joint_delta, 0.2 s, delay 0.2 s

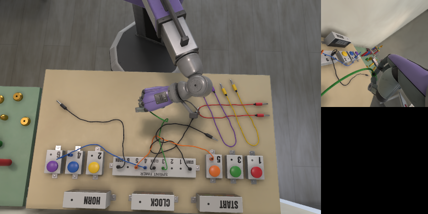R joints -45 89 97 -59 -102 83, 554 260 265, 7 -43 -90, 65 -67 37, 0, tips 19 37 105, 19 59 104, 7 32 69, -8 29 63, -17 31 56. Torso joints 699. Base. Camera 718 388 1120, -21 -9 -97, -38 92 0

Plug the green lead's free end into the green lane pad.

R425489556514531686500t503525476i506475478m500499500r499500499l501500501
